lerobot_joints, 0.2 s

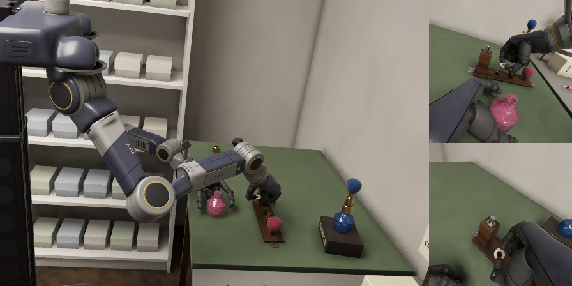R joints 42 49 -67 73 53 -56 16, 612 -160 60, -5 31 -95, 99 15 0, 7, tips 17 30 106, 18 61 107, 6 44 70, -10 41 62, -21 39 56. L joints 24 20 -72 83 16 -26 71, 487 -129 32, 4 -82 -57, -100 -4 0, 86, tips 15 4 124, 24 -97 125, 7 -97 125, -10 -40 66, -22 -39 60. Torso joints 590. Base. Camera 92 -1174 697, 31 87 -38, 95 -28 11
{"right_j1.pos": 41.6, "right_j2.pos": 49.4, "right_j3.pos": -66.6, "right_j4.pos": 73.3, "right_j5.pos": 52.6, "right_j6.pos": -55.7, "right_j7.pos": 16.2, "right_grip.pos": 7, "right_thumb_x.pos": 17.4, "right_thumb_y.pos": 30.4, "right_thumb_z.pos": 106.5, "right_index_x.pos": 18.1, "right_index_y.pos": 60.7, "right_index_z.pos": 107.2, "right_middle_x.pos": 6.5, "right_middle_y.pos": 43.5, "right_middle_z.pos": 69.7, "right_ring_x.pos": -9.6, "right_ring_y.pos": 40.9, "right_ring_z.pos": 62.3, "right_little_x.pos": -21.3, "right_little_y.pos": 39.5, "right_little_z.pos": 56.1, "left_j1.pos": 24.0, "left_j2.pos": 20.1, "left_j3.pos": -72.0, "left_j4.pos": 82.5, "left_j5.pos": 15.7, "left_j6.pos": -26.2, "left_j7.pos": 70.7, "left_grip.pos": 89, "left_thumb_x.pos": 14.9, "left_thumb_y.pos": 3.6, "left_thumb_z.pos": 124.4, "left_index_x.pos": 23.6, "left_index_y.pos": -96.9, "left_index_z.pos": 125.0, "left_middle_x.pos": 6.6, "left_middle_y.pos": -97.0, "left_middle_z.pos": 125.3, "left_ring_x.pos": -9.8, "left_ring_y.pos": -40.0, "left_ring_z.pos": 66.1, "left_little_x.pos": -21.6, "left_little_y.pos": -39.3, "left_little_z.pos": 59.8, "t1.pos": 589.9, "forward.pos": 0.0, "left.pos": 0.0, "turn_left.pos": 0.0}

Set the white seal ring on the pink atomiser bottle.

{"right_j1.pos": 48.0, "right_j2.pos": 45.6, "right_j3.pos": -69.5, "right_j4.pos": 88.8, "right_j5.pos": 43.0, "right_j6.pos": -63.4, "right_j7.pos": 29.3, "right_grip.pos": 5, "right_thumb_x.pos": 17.4, "right_thumb_y.pos": 31.7, "right_thumb_z.pos": 105.4, "right_index_x.pos": 18.1, "right_index_y.pos": 58.4, "right_index_z.pos": 106.5, "right_middle_x.pos": 6.4, "right_middle_y.pos": 43.5, "right_middle_z.pos": 69.3, "right_ring_x.pos": -9.7, "right_ring_y.pos": 41.3, "right_ring_z.pos": 62.3, "right_little_x.pos": -21.0, "right_little_y.pos": 40.3, "right_little_z.pos": 55.5, "left_j1.pos": 23.9, "left_j2.pos": 20.1, "left_j3.pos": -72.0, "left_j4.pos": 82.4, "left_j5.pos": 15.7, "left_j6.pos": -26.1, "left_j7.pos": 70.8, "left_grip.pos": 89, "left_thumb_x.pos": 14.9, "left_thumb_y.pos": 3.5, "left_thumb_z.pos": 124.4, "left_index_x.pos": 23.6, "left_index_y.pos": -97.1, "left_index_z.pos": 125.0, "left_middle_x.pos": 6.5, "left_middle_y.pos": -97.2, "left_middle_z.pos": 125.3, "left_ring_x.pos": -9.8, "left_ring_y.pos": -40.0, "left_ring_z.pos": 66.2, "left_little_x.pos": -21.4, "left_little_y.pos": -39.3, "left_little_z.pos": 59.9, "t1.pos": 590.2, "forward.pos": -0.3, "left.pos": -0.1, "turn_left.pos": 0.0}
